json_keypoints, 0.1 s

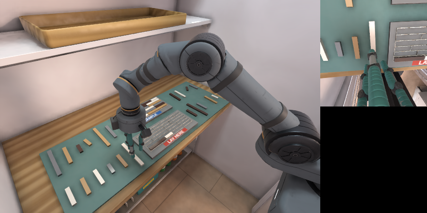R 606 236 68, -4 3 -100, 62 -79 -5, 38. Camera 256 472 612, 54 -58 -61, -71 -70 4
{"arm": {"points": [610.5, 232.0, 187.5, 588.0, 258.6, 69.1, 623.7, 212.9, 66.2]}}

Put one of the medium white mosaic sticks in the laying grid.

{"arm": {"points": [612.9, 265.3, 186.5, 596.0, 295.2, 67.9, 623.8, 244.2, 65.3]}}
